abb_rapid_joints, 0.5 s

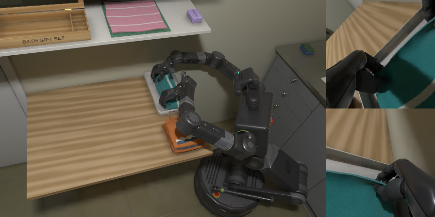R joints 111 31 -75 75 -108 71 -151, 717 -136 32, -1 5 -100, 96 28 0, 1, tips 20 42 123, 22 60 127, 4 56 125, -13 51 122, -28 52 109. L joints 134 14 -103 96 75 -88 105, 595 15 32, 2 -4 -100, -92 -40 0, 2, tips 13 -41 123, 23 -58 125, 4 -58 126, -13 -53 122, -28 -53 109. Torso joints 85. Base. Camera 342 1040 1244, 16 -62 -77, -93 -36 9
T_ROB_R: MoveAbsJ [111.2,31.0,-75.2,75.2,-108.2,71.3,-150.7], vmax, fine, tool0;
T_ROB_R: g_MoveTo 0.8;
T_ROB_R: Set_thumb [19.5,42.2,122.8];
T_ROB_R: Set_index [22.3,60.1,126.8];
T_ROB_R: Set_middle [4.2,55.9,125.2];
T_ROB_R: Set_ring [-12.7,50.7,121.7];
T_ROB_R: Set_little [-27.8,52.2,109.3];
T_ROB_L: MoveAbsJ [133.7,14.4,-102.6,95.9,75.5,-87.8,105.3], vmax, fine, tool0;
T_ROB_L: g_MoveTo 2.3;
T_ROB_L: Set_thumb [13.5,-40.8,122.9];
T_ROB_L: Set_index [23.2,-57.7,125.5];
T_ROB_L: Set_middle [3.6,-58.5,125.9];
T_ROB_L: Set_ring [-13.3,-52.8,122.0];
T_ROB_L: Set_little [-27.8,-53.1,109.2];
Set_torso [84.7];
Set_base [0.0,0.0,0.0];

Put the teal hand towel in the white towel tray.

T_ROB_R: MoveAbsJ [111.5,30.0,-75.1,73.7,-107.6,71.5,-151.7], vmax, fine, tool0;
T_ROB_R: g_MoveTo 14.3;
T_ROB_R: Set_thumb [14.7,31.1,125.1];
T_ROB_R: Set_index [20.4,59.2,125.0];
T_ROB_R: Set_middle [3.9,61.4,125.4];
T_ROB_R: Set_ring [-12.7,60.4,121.6];
T_ROB_R: Set_little [-27.5,61.9,109.3];
T_ROB_L: MoveAbsJ [133.4,14.6,-102.5,94.8,75.7,-87.3,103.7], vmax, fine, tool0;
T_ROB_L: g_MoveTo 15.1;
T_ROB_L: Set_thumb [14.8,-31.1,124.5];
T_ROB_L: Set_index [20.6,-61.5,125.7];
T_ROB_L: Set_middle [3.9,-61.6,125.2];
T_ROB_L: Set_ring [-12.3,-60.8,122.0];
T_ROB_L: Set_little [-27.8,-62.6,109.1];
Set_base [-0.1,0.1,0.0];
